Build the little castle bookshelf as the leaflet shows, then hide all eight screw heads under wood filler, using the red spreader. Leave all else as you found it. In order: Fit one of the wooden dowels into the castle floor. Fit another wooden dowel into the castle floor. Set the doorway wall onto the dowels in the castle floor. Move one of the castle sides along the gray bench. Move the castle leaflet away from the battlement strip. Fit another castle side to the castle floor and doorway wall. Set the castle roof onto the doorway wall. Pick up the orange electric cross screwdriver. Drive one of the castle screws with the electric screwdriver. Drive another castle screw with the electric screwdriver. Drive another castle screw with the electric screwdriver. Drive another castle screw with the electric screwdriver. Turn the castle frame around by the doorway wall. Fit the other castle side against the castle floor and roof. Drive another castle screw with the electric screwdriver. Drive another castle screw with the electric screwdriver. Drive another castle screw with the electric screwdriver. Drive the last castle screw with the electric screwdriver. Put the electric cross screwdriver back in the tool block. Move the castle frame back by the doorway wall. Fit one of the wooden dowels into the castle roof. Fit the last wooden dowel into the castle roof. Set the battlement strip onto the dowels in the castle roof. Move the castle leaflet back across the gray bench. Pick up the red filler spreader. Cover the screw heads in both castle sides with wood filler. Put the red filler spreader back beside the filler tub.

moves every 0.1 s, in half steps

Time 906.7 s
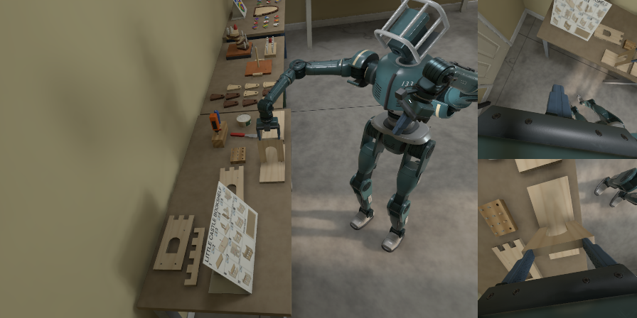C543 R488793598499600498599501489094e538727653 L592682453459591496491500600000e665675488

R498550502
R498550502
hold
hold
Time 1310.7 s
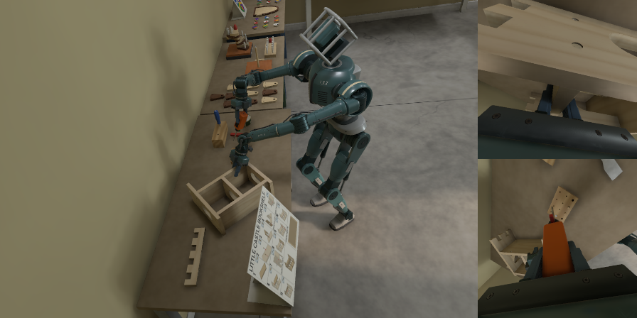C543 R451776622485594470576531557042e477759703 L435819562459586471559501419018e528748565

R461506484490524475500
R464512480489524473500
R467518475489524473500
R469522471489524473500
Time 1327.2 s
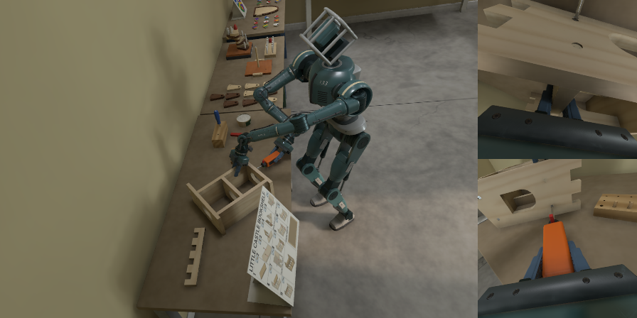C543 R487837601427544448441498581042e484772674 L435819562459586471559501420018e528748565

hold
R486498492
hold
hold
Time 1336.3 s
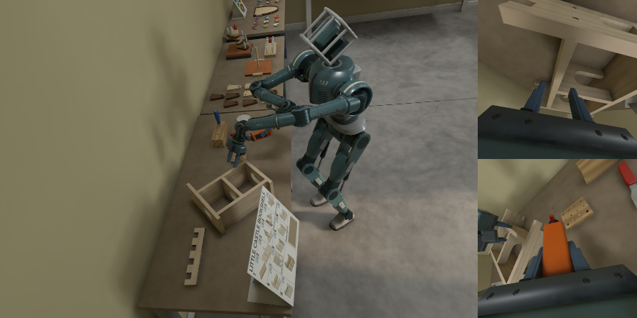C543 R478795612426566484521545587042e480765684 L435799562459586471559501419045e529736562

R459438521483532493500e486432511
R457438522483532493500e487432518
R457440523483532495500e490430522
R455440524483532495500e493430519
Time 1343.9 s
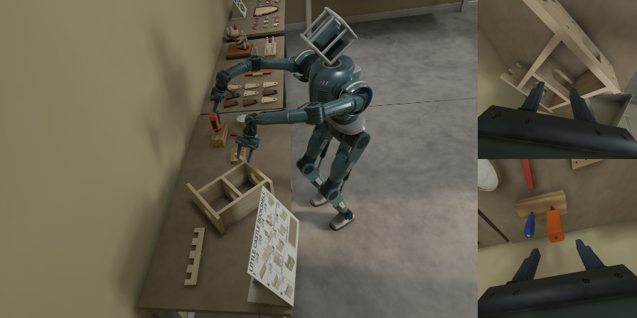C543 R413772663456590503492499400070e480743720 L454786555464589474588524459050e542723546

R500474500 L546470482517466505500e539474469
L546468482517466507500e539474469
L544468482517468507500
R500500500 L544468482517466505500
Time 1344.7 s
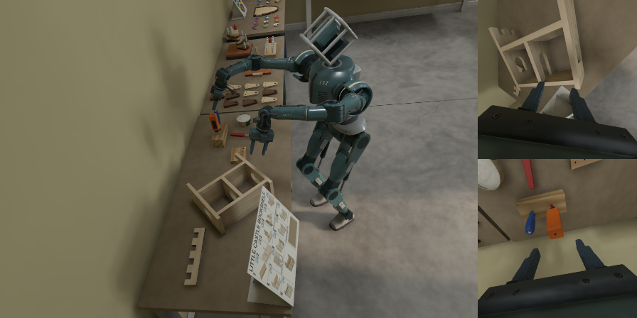C543 R413770663456590503492499400070e480742720 L473772548466592480592537514050e561715534

L542470485515468506500e544484482
L540472485515472506500e542484485
L531480489511478504500e532492486
L519486491506486501500
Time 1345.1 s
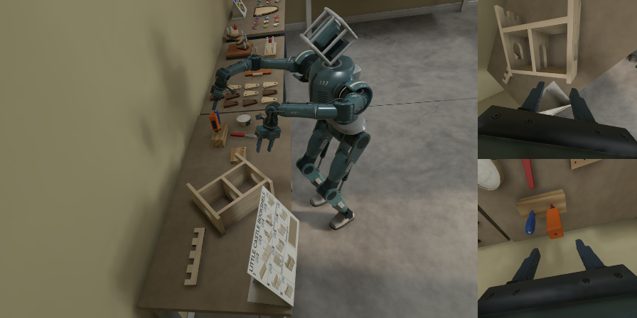C543 R413770663456590503492499400070e480742720 L481767545466592482586538534050e569712530

L508494497504494499500
L502498500502498500500
hold
hold
B501502498
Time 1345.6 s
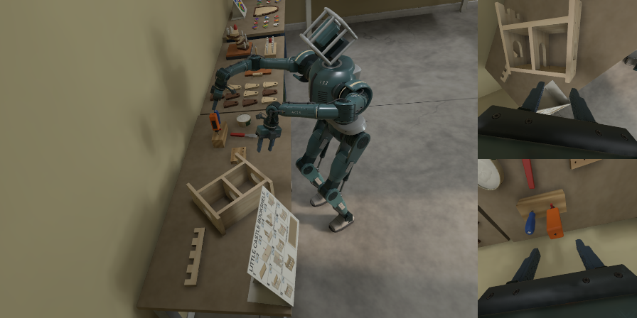C543 R413770663456590503492499400070e480742720 L481766545467593483585538536050e570712529

B504506493
B509513485
B515520477
B519526471
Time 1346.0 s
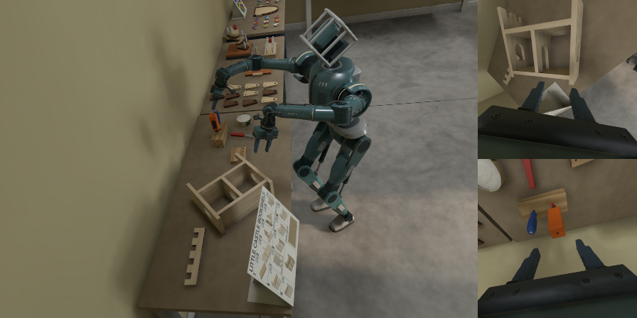C543 R413770665456590505488499401070e481742718 L476766543466593484587538533050e564712524

B522530467
B524533464
B524533462
B524532462
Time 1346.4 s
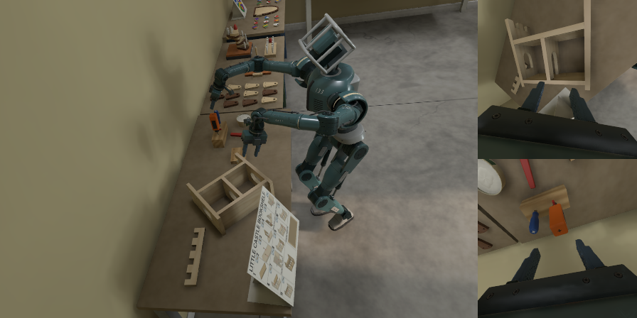C543 R411770666456590509478499403070e485742713 L461766539464593488590538523050e547712511

B523530465
B520527470
B516523475
B511517481
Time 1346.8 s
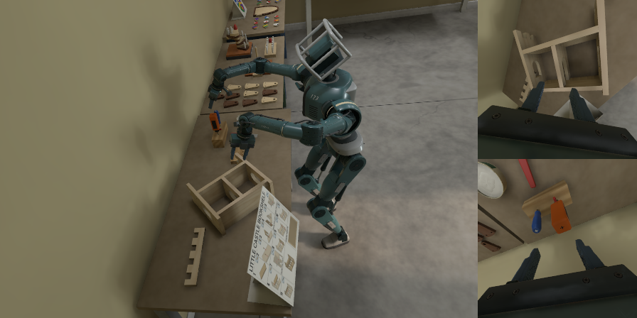C543 R410770668458590513469499405070e488742708 L448766537464593491592537515050e531712501

B507509489
R500500502
L500498502
hold
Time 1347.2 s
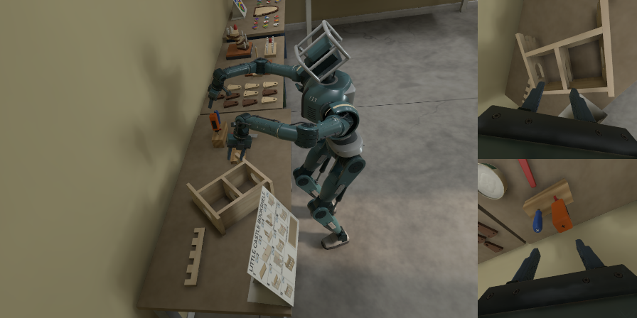C543 R410770669458590514467499406070e489742707 L445766537463593492592537513050e527712500

hold
hold
hold
hold
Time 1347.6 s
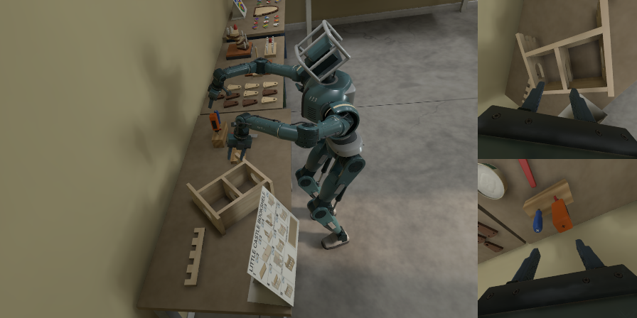C543 R410770669458590514467499406070e489742707 L445766537463593492592538513050e527712500

L496510501502496498500
L490524502503490493500
L480546501506484487500
L472562503509478484500
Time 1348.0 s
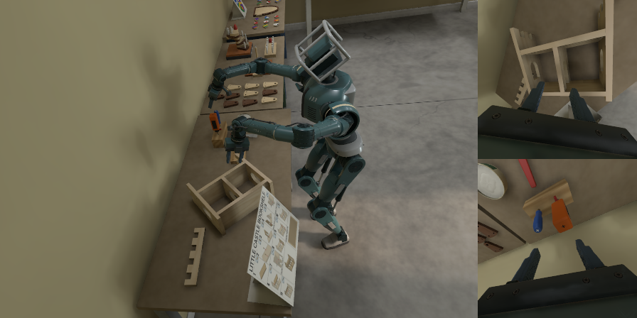C543 R410770669458590514467499406070e489742707 L442773537470595492592531523050e524714502

L468574505511474482500
L466576506511472480500e446538542
L466576506511472480500e445540548
L466574506509472482500
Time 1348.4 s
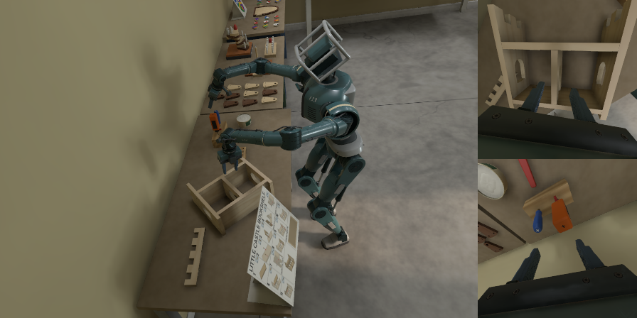C543 R410770669458590514467499406070e489742707 L435789538486599496589514543050e512723510

L468572505509472482500
L468566503509474482500
L476550502508480486500
L484532503505488493500
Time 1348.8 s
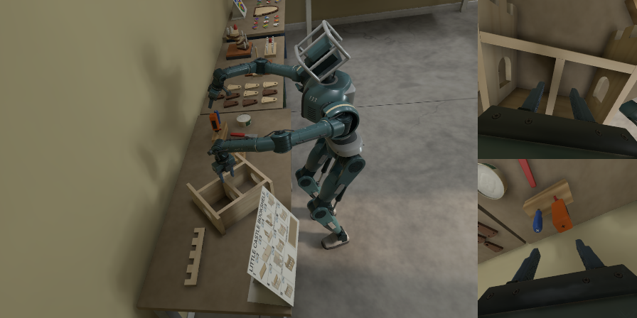C543 R410770669458590514467499406070e489742707 L430802539499600501581501558050e503735521

L494514501502494498500
hold
hold
L498520498
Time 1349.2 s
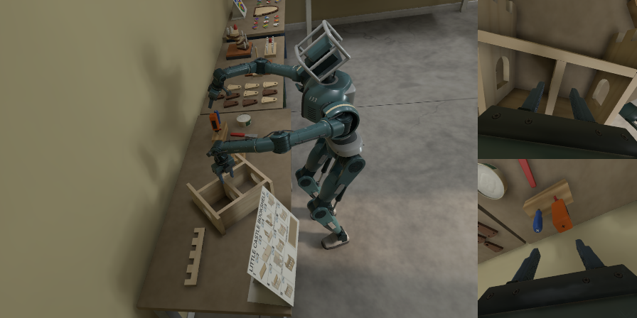C543 R410770669458590514467499406070e489742707 L429803539499600501580500560050e502737523

L498542498
L498566498
L498574498e492538512
L500568498e494532511
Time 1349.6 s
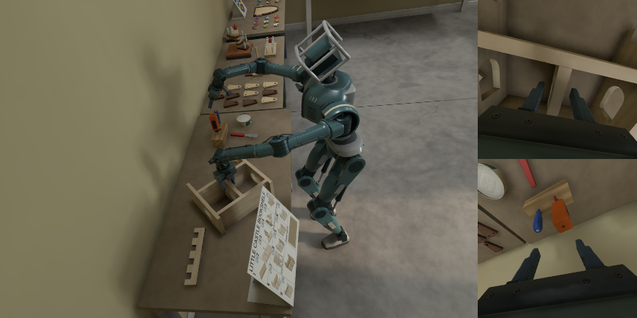C543 R410770669458590514467499406070e489742707 L429817539499600501580500560050e501744524

L500552500
L500534500
L500522500
hold
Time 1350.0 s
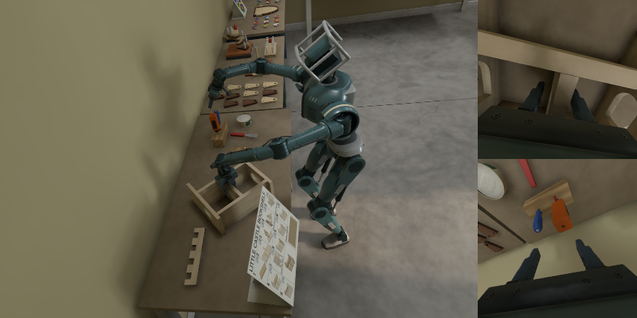C543 R410770669458590514467499406070e489742707 L429824539499600501580500560050e500748525

L500504500
hold
L500500500500500500460
L500500500500500500460
L500500500500500500460
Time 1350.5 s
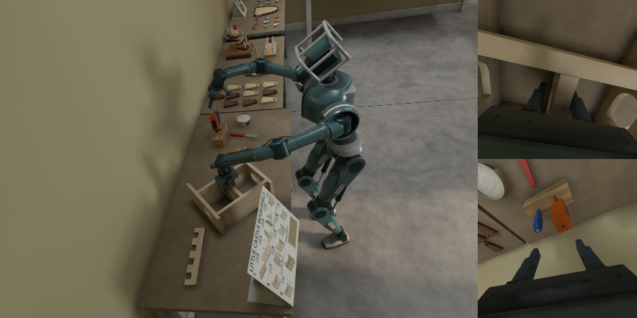C543 R410770669458590514467499406070e489742707 L429824539499600501580500560038e500748526

L500500500500500500462
hold
hold
hold
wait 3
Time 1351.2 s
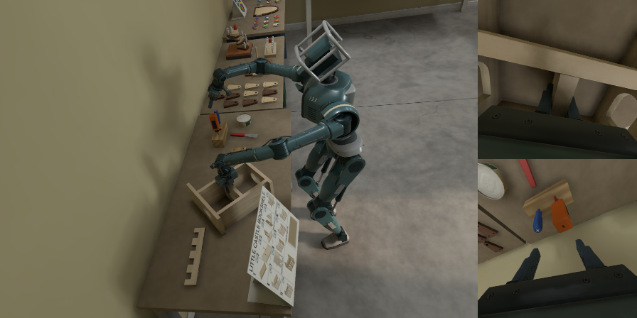C543 R410770669458590514467499406070e489742707 L429824539499600501580500560018e500748526

L502494498504500501500
L503486493509500505500
L508474488516500511500
L511460482523498514500
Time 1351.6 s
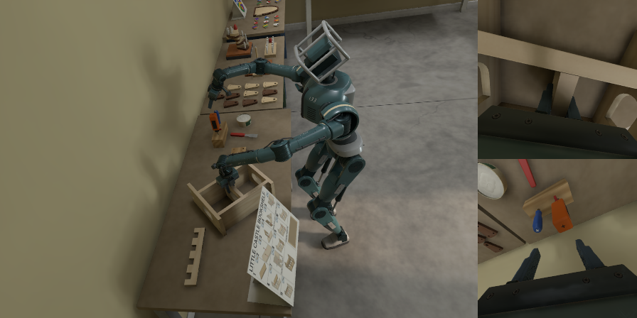C543 R409770669458590514467499406070e489742707 L430823537495600506580500559018e502747520

L511452482525498518500
L509450482525500518500
L511452482525500516500
L513452480525500516500e550486439
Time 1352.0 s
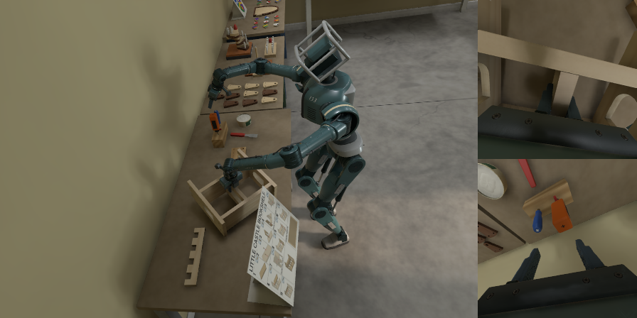C543 R410770669458590514467499406070e489742707 L433816533483596522580500560018e511744506

L515454479523500516500e551488443
L513452480521500515500e548490451
L510444486516500509500
L508434499509498507500
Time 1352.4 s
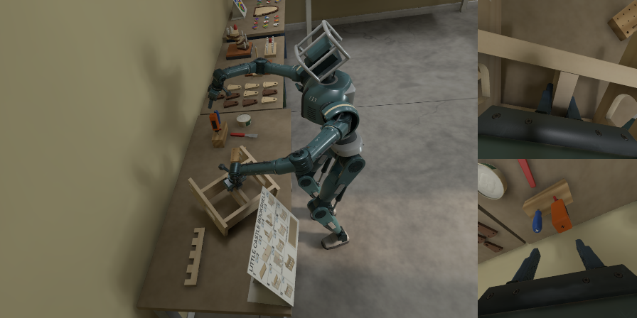C543 R409770669458590514467500406070e489742707 L436809529476591534580499560018e520743496

L517430528
L531426552
L545436572e513462494
L548446579e510462498
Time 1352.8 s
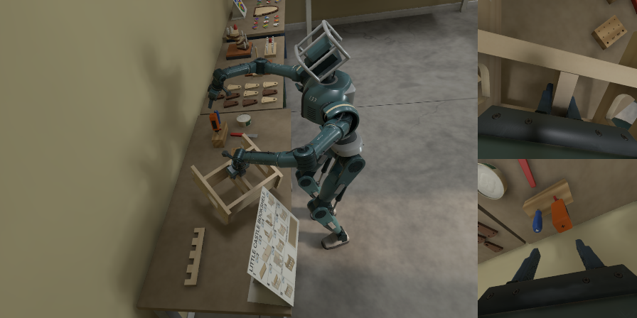C543 R410770669458590514467499406070e489742707 L442798541473590534579500561018e524736493

L550456581e503468504
L546458577e499474506
L534462559e497474509
L523472539e497484507
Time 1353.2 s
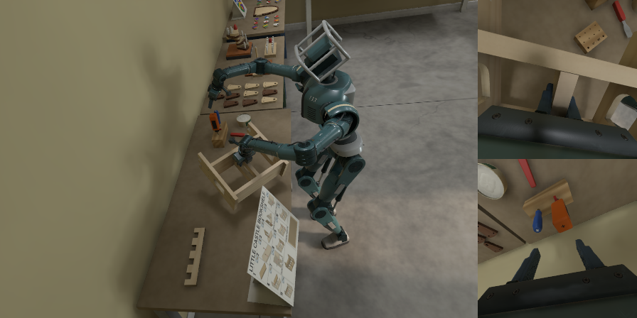C543 R410770669458590514467499406070e489742707 L450792556474590535580500560018e525730494

L511480516e500492502
Le500492502
hold
hold
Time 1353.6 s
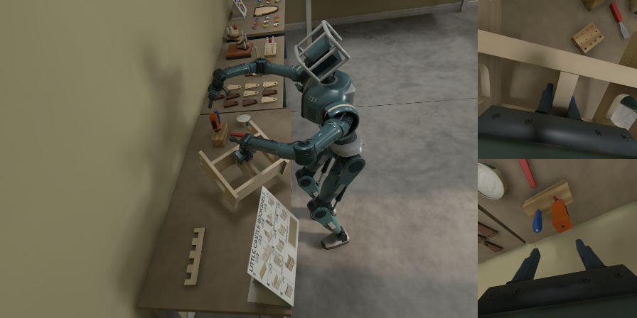C543 R409770669458590514467499406070e489742707 L451792557474590535580500560018e525730494

hold
hold
L504486499
L504484501
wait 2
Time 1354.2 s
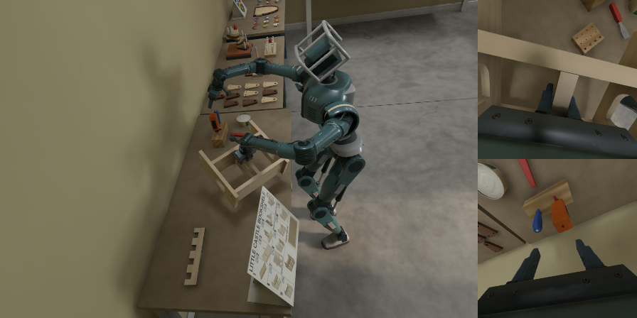C543 R409770669458590514467499406070e489742707 L451792558474590535580500560018e525729494

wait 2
B495498500
B489497500
B487497500
hold
